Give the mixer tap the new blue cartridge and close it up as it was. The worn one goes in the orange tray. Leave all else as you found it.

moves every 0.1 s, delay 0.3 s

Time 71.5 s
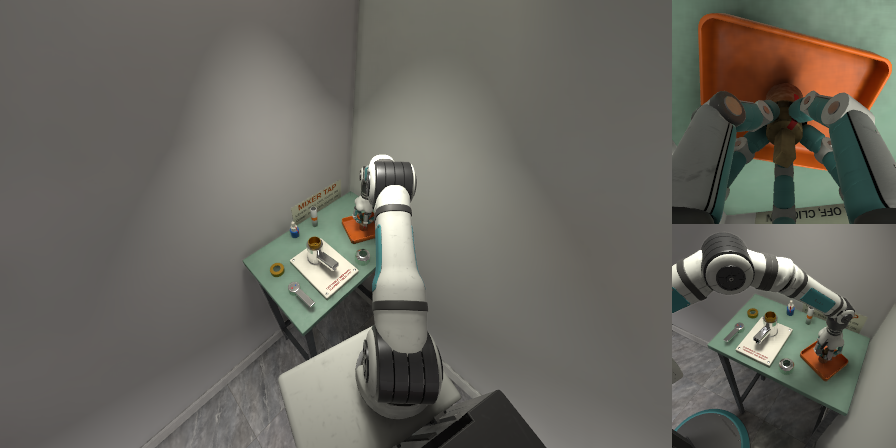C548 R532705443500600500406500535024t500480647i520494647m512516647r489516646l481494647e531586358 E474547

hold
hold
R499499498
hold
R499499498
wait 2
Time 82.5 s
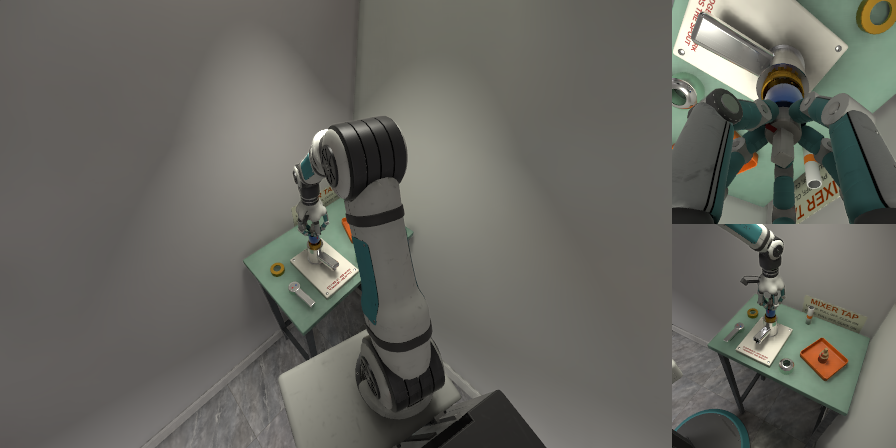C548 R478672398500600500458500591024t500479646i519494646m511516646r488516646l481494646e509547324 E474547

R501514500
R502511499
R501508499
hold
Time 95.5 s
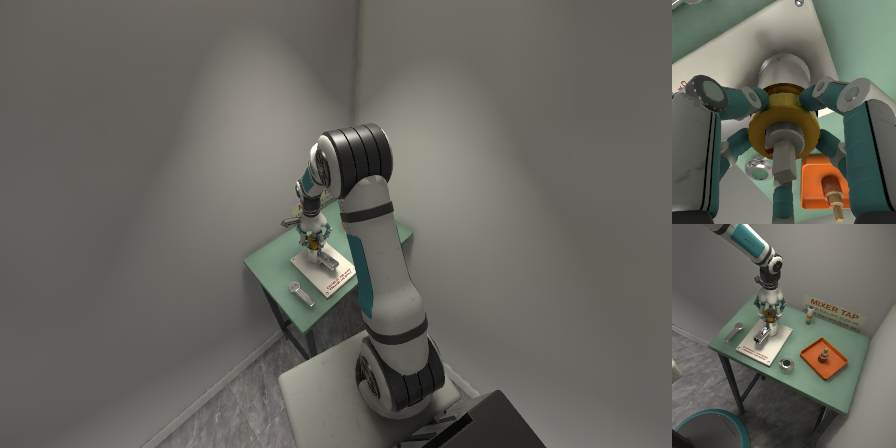C548 R478684398500600499573500568053t500466646i532490646m520528646r478528646l467489646e507552330 E474547

R502500500501552500500
R502500500500552500500i488504496m493488495r510487494l513507495
R502500500500552500500
R502500499500552500500
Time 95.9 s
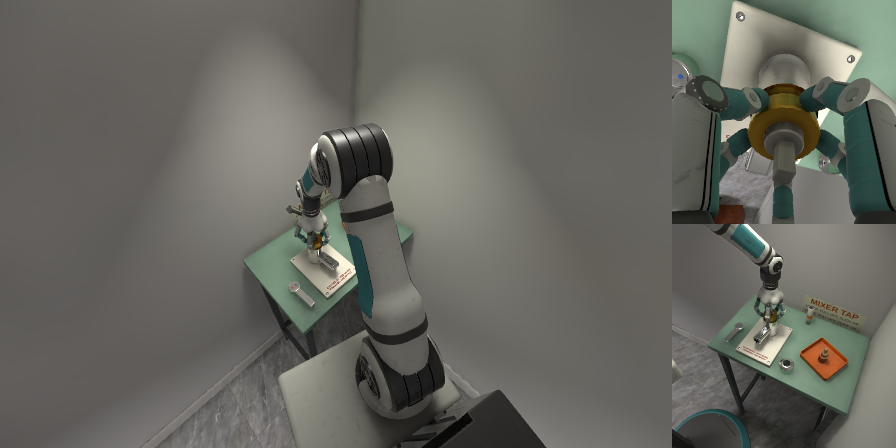C548 R478684398500600499600500507053t500467646i532490646m520528646r478528646l467489646e507552330 E474547

R502500499501546500500
R502501499500538500500
R502501499500524500500
R502500499500510499500
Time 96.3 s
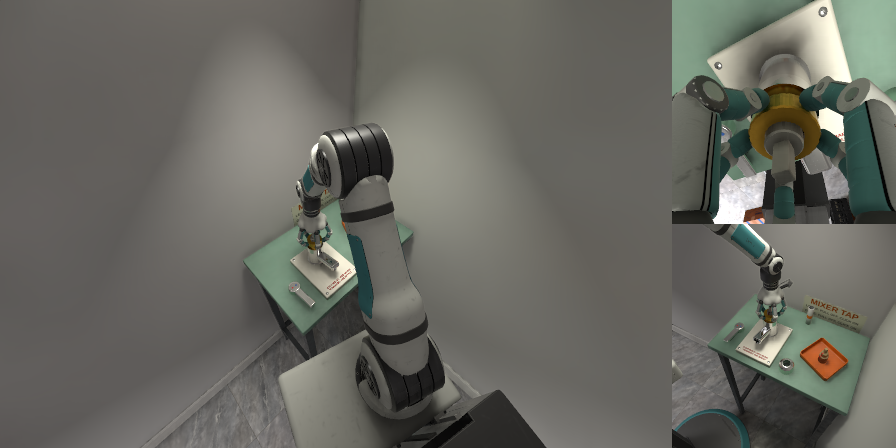C548 R478684398499600500577500436053t500467646i532490646m521528646r479529646l467490646e507552329 E474547

hold
R502501499500500500500
Ri488505495m491488495r508485494l513505495
Rt500511496i489505496m492489496r507487495l511504496
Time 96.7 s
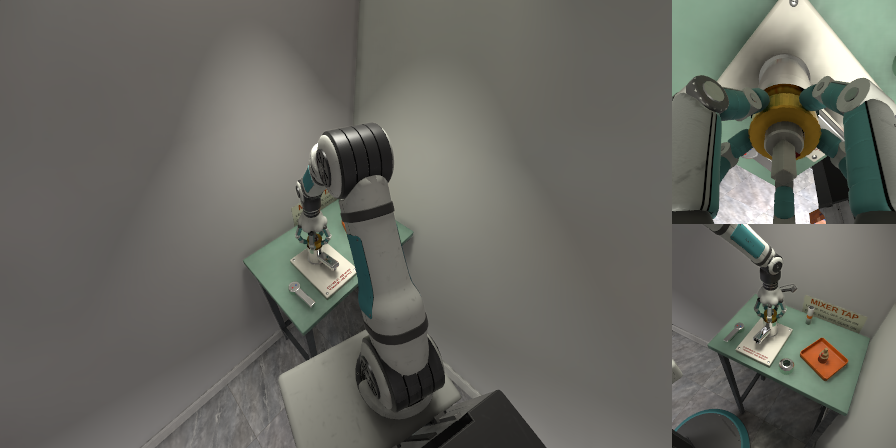C548 R478684398500600500555500416053t500467646i532490646m521528646r479529646l467490646e507552329 E474547

Rt500505498i495502498m496495498r503494498l505502498
R502501499500499500500t500499500i500499500m501500500r501500500l500501500
Ri501500500r500501500l499500500
R502501499500498500500t500499500i501500500m501500500
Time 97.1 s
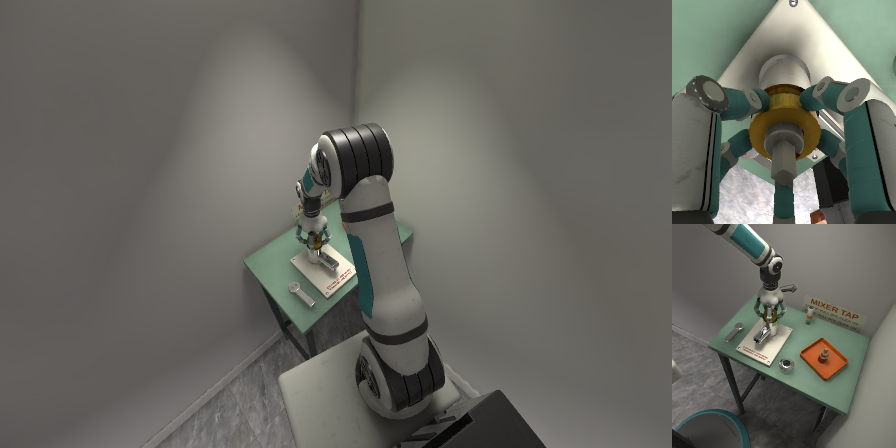C548 R478684398500600500555500416054t500467646i533490646m521529646r479529646l467490646e507552329 E474547

Ri501500500m501500500r500501500l499500500
R502500499500498500500t500498500i502499500m501502500r499501500l499500500
R501500499500489500500t500496500i503498500m502503500r498503500l497499500
R501499499500475500500t500496500i503499500l496499500
R501499499500462500500m501501500r499501500l497499500
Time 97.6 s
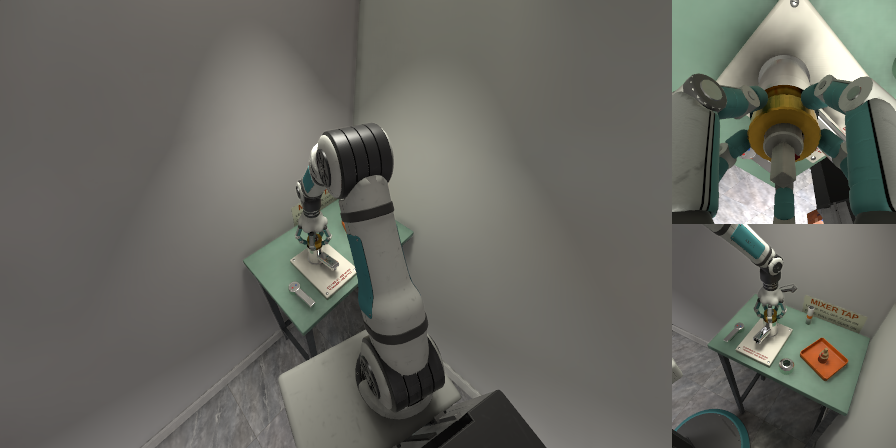C548 R478685398500600500557500418058t500465646i534489646m522530646r478531646l465489646e507552329 E474547

R501499499500453500500i502499500l499500500
R501499499500449500500t500499500
R501499499500447500500m500501500
R502499499500447500500i501500500l500499500
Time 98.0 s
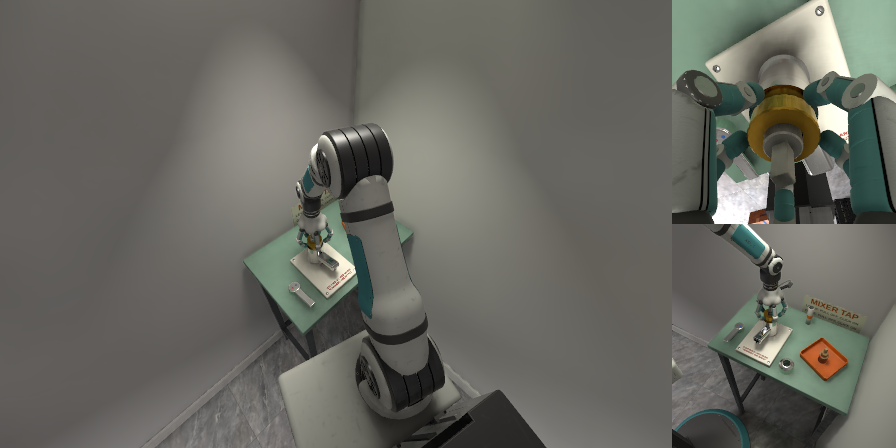C548 R478685398500600500585500448064t500461646i537488646m524532646r476533646l461488646e507552329 E474547

R502499499500447500500t500499500
R501499500500447500500
R501500500500447500500
R501500499499447500500
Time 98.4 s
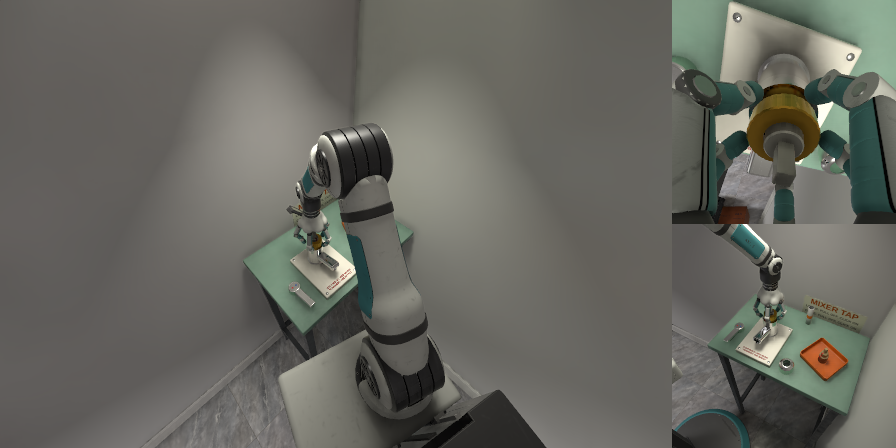C548 R478685398500600500594500533065t500460646i538487647m524533646r476533646l462487646e507552329 E474547

R502499499499447500500
R501499499500447500500
R501499499500447501500
R501499499500447501500
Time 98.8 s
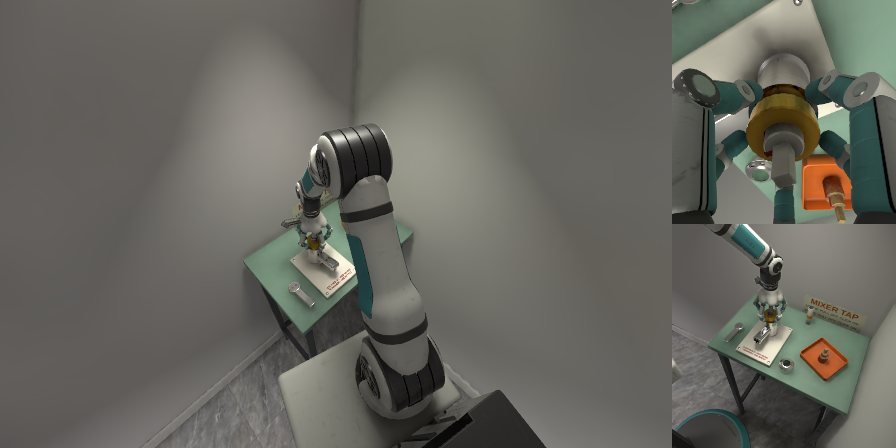C548 R478685398501600499543500590065t500459646i539488647m524533646r476533646l462487646e507552329 E474547

R502499500500447500500
R502499500500447500500
R501500499500447500500
R501500499500447500500
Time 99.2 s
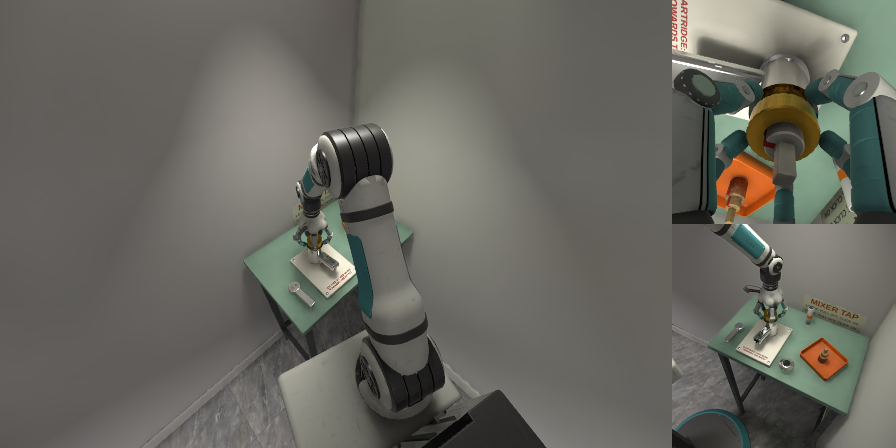C548 R478685398500600500466500594065t500459646i539488647m524533646r476533646l462487646e507552329 E474547

R501499499500447500500
R501499499500447500500
R501499499500447500500
R501499499500447500500
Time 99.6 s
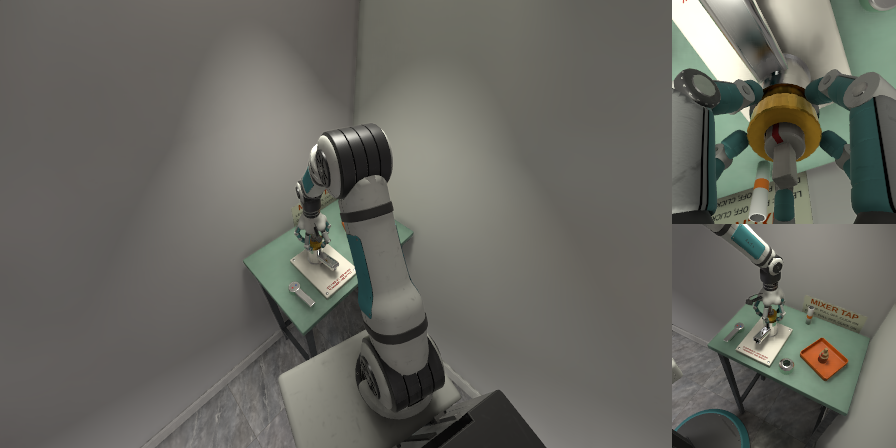C548 R478685398500600500414500551065t500459646i539488647m524533646r476533646l462487646e507552329 E474547

R501499500500447500500
R502499500500447500500
R502499499500447501500
R501499499500447501500
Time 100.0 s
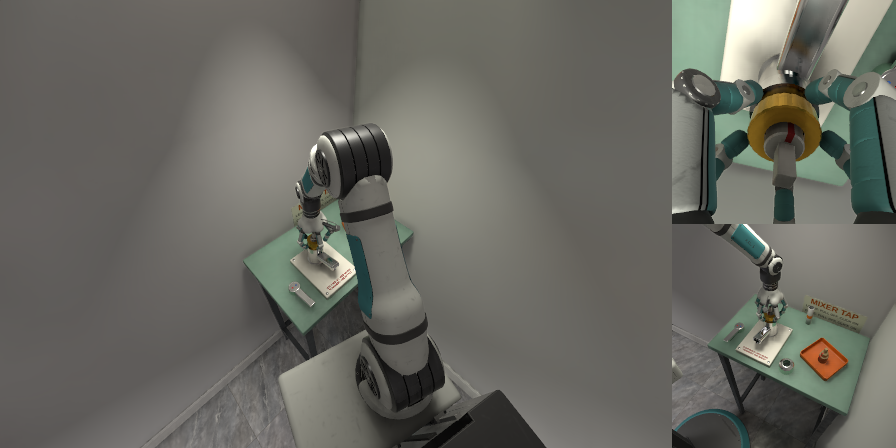C548 R478685398500600500403500475065t500459646i539488647m524533646r476533646l462487646e507552329 E474547

R501500499500447500500
R501500499500447500500
R501499499500451500500
R502499499500459500500
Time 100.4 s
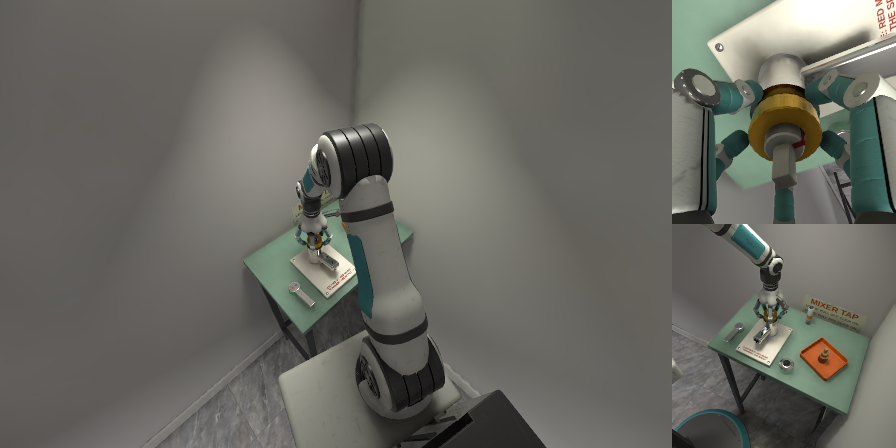C548 R478685398500600500450500414065t500459646i539488647m524533646r476533646l462487646e507552329 E474547

R502499499500471500500
R501499499500486501500
R501499500500496501500
hold
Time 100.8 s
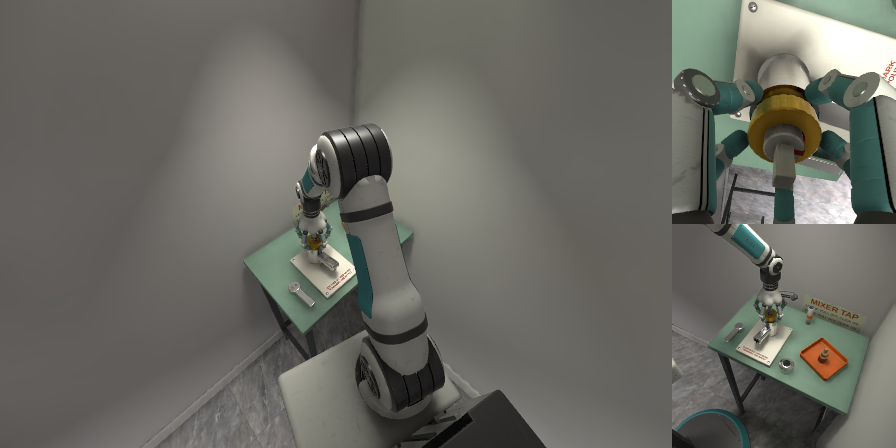C548 R478685398500600500514500401065t500459646i539488647m524533646r476533646l462487646e507552329 E474547

hold
Rt500502500i497501500m498498500r501498500l502501500
R501499499501501500500t500504500i495501500m497496500r503496500l504502500
hold
R501499499500504500500t500504500i495501500m498496500r503496500l504502500
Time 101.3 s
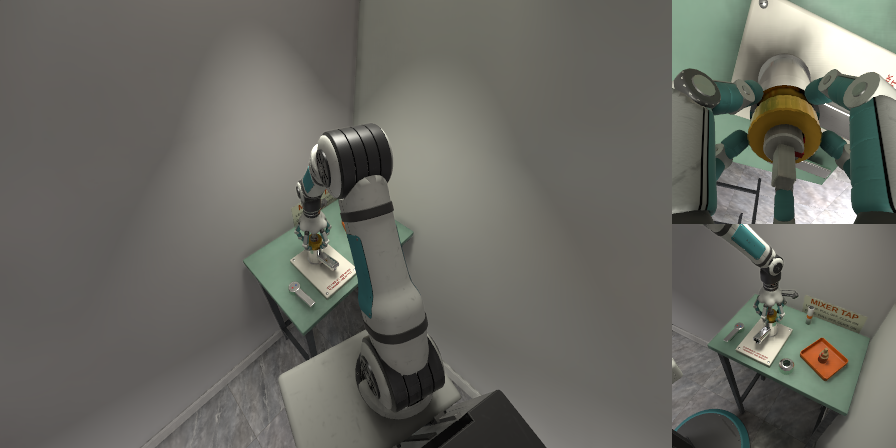C548 R478685398500600500521500402065t500459646i539488647m524533646r476533646l462487646e507552330 E474547

R501499499500515500500t500504500i495502500m497496500r503496500l504501500
R502500500500528500500t500504500i500501500m499500500r499500500l504501500
R501500500500541500500t500499500i499501499m499499499r501498499l501500499
R501500499500549500500t500503498i493503497m495494497r505493497l507502497
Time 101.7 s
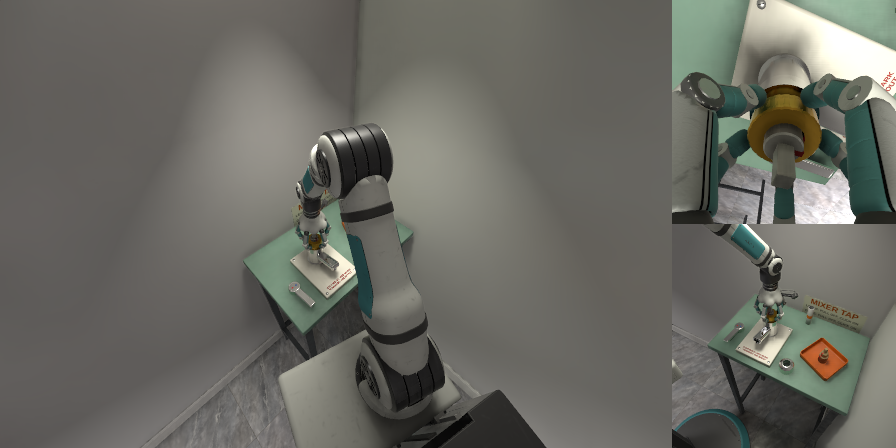C548 R478685398500600500511500401056t500464646i534488647m522529647r479530647l466489647e507552329 E474547

R501500499500552500500t500507497i486504495m491488495r509487495l512504495
R501499499500553500500t500511496i484506494m489486494r510485494l515505494
R501499500500553500500t500510497r509486494
R501499500500553500500m490488495
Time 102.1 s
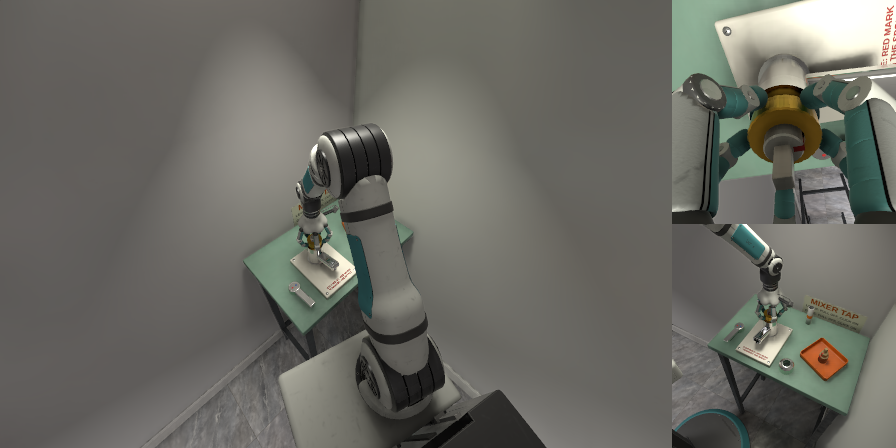C548 R478685398500600500447500415054t500465646i533489646m521528646r480529646l467489646e507552330 E474547

R501499500500554500500
R501499500500554500500
R501499500500553500500
R501499500501553500500
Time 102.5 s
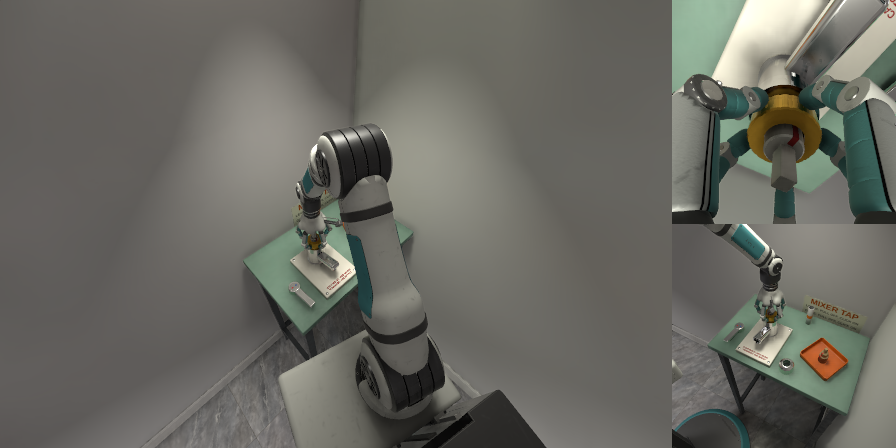C548 R478685398500600500402500479053t500466646i532489646m521528646r480529646l467489646e507553330 E474547

R501499500501553500500
R501499500500553500500
R501499500500553500500
R501499500500553500500
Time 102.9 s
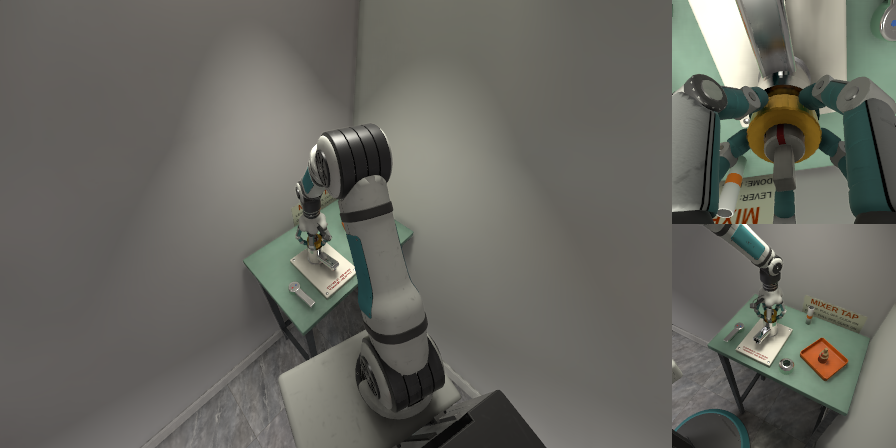C548 R478685398500600500411500546053t500466646i532489646m521527646r480528646l467489646e507553330 E474547

R501499500500553500500
R501499500500554500500
R501499500501554500500
R501499500501553500500
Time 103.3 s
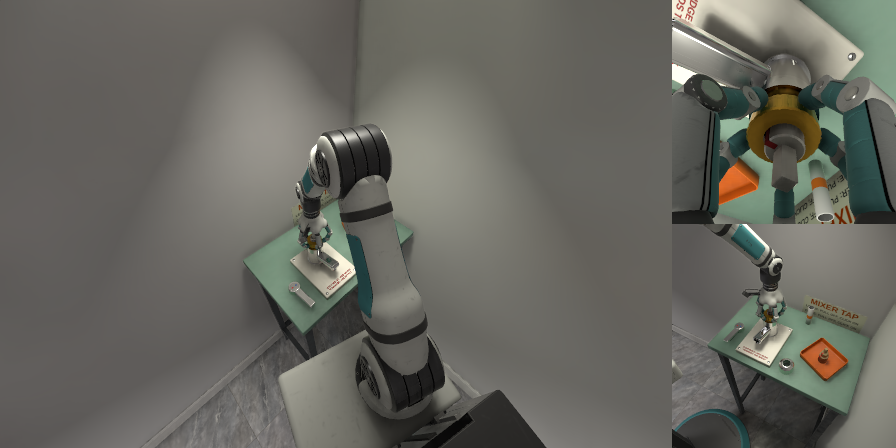C548 R478686398500600499479501598053t500466646i532488646m521527646r480528646l467489646e507553330 E474547

R501499500500553500500
R502499500500553500500
R502499500500553500500
R501499500500553500500
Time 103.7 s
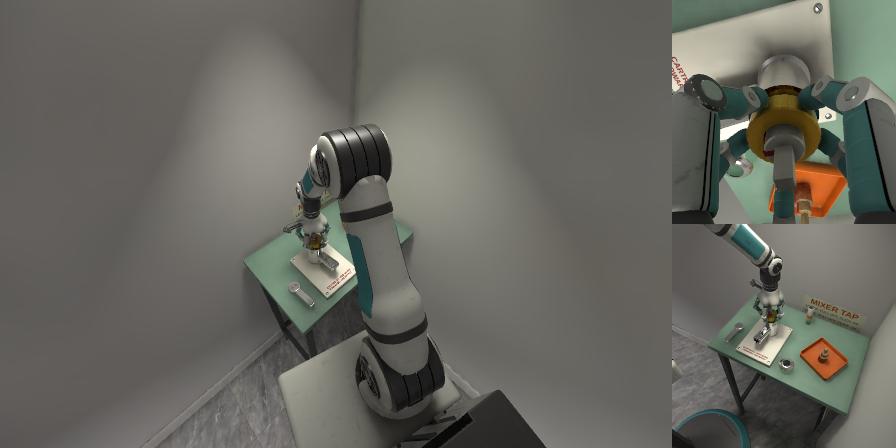C548 R478686398500600500547500588053t500466646i532489646m520527646r480528646l467489646e507553330 E474547

R501499500500553500500
R501499500500553500500
R501499500500553500500
R501499500500554500500
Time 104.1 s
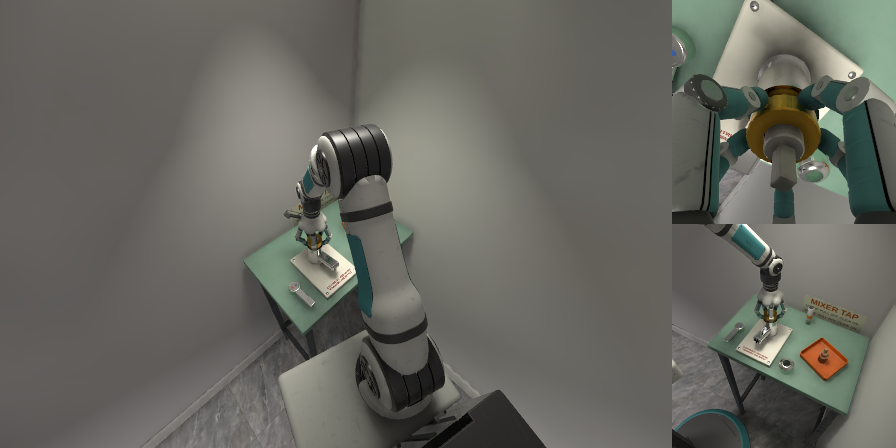C548 R478686398500600499598500519053t500466646i532489646m520527646r479528646l467489646e507553330 E474547

R501499499500553500500
R501499499500547500500
R501499500500539500500
R501499500500525500500
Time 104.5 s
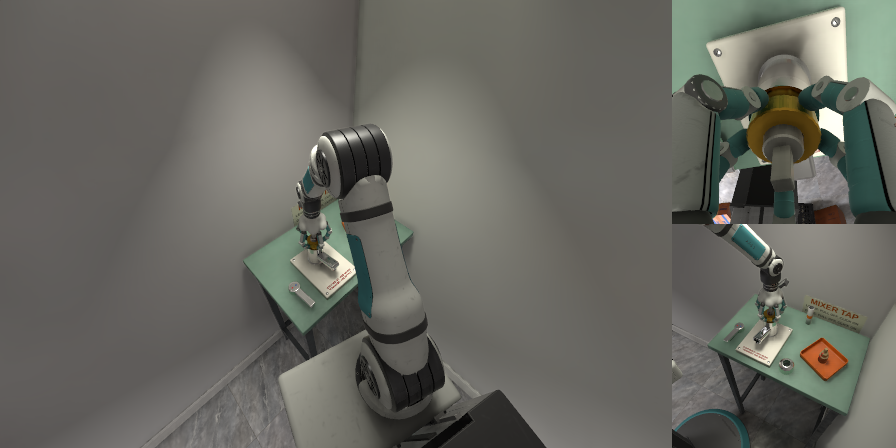C548 R478686398500600500583500444053t500466646i532489646m520528646r480528646l467489646e507553330 E474547

R501499499500510500500
R501499499500502500500
hold
Rt500508497i487505495m492489495r508488495l513505495
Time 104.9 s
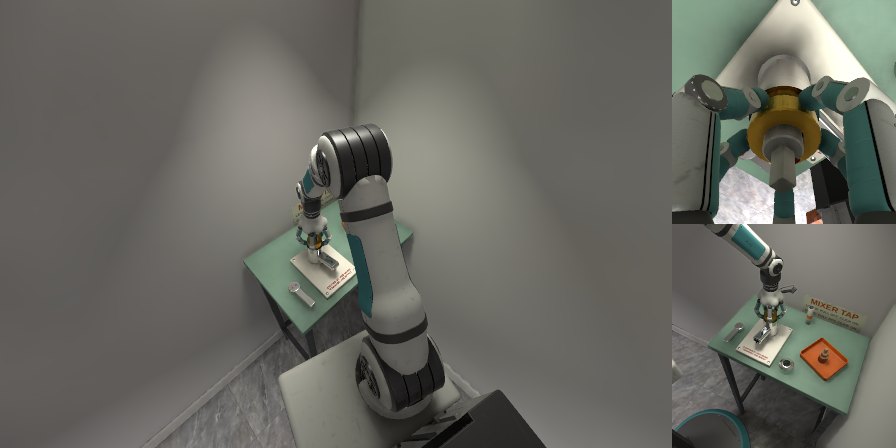C548 R478686398500600500555500417053t500466646i532489646m520528646r480529646l467489646e507553330 E474547

Rt500504499i494502498m496495498r504494498l506503498
Rt500499500i500500501m500500501r500500501l500500501
R501499500500499500500i501500500m500501500r500501500l499500500
Rt500499500
R501499499500499500500t500499500i501500499m500500499r500500499l499500499
R502499499500498500500t500498500i502499500m501501500r499501500l498499500
R502499499500488500500t500497500i504498500m503502500r498503500l496499500
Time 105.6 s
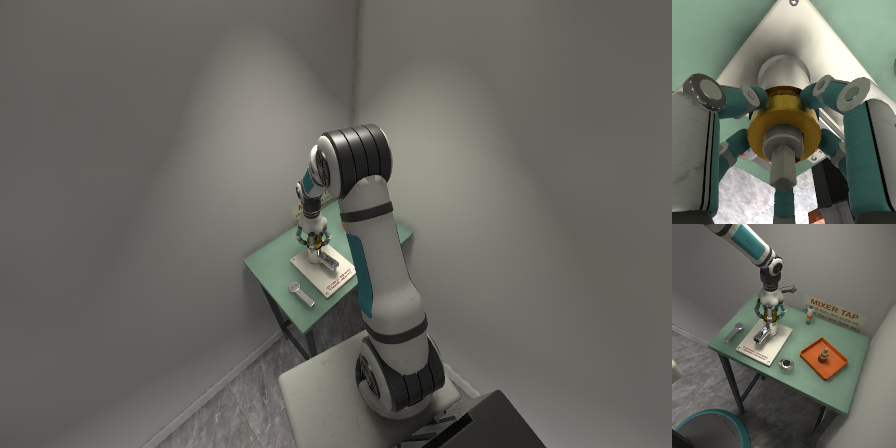C548 R478686398500600500556500417057t500465646i534489647m521530647r478530647l465489646e507553330 E474547

R501499499500476500500i503499500l497499500
R501499499500463500500t500498500m502502500
R501499499500453501500t500498500i502500500
R501499499500448501500m500501500
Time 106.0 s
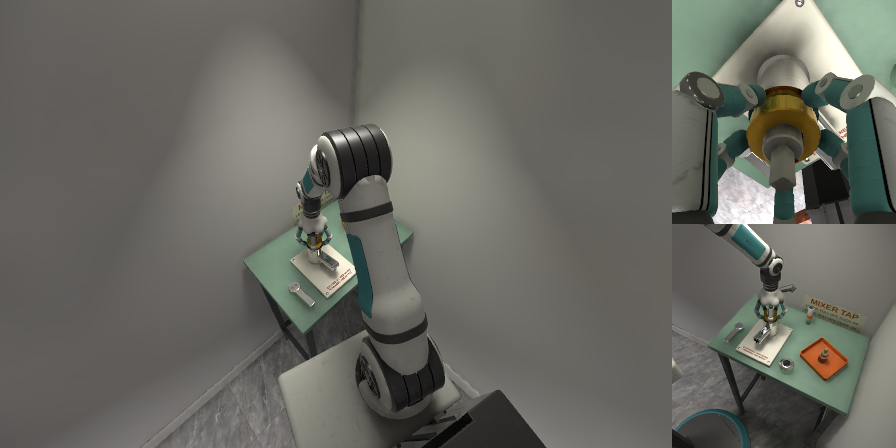C548 R478686398500600500570500428062t500462646i537488646m523531647r477532647l462488646e507553330 E474547

R502499500500447500500
R502499500500447500500
R501500499500447500500
R501500499500447500500
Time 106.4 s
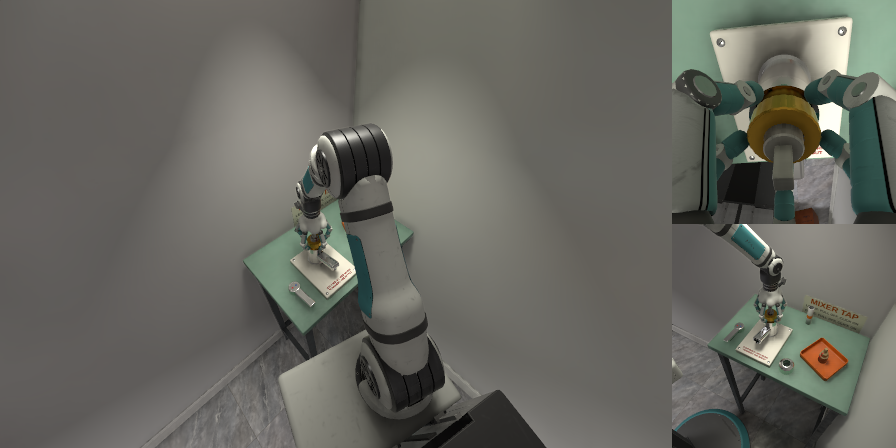C548 R478685398500600500599500484065t500460646i538488646m524532647r476533647l462488646e507553330 E474547

R501499499500447500500
R501499499500447501500
R501499499500447501500
R502499500500447500500
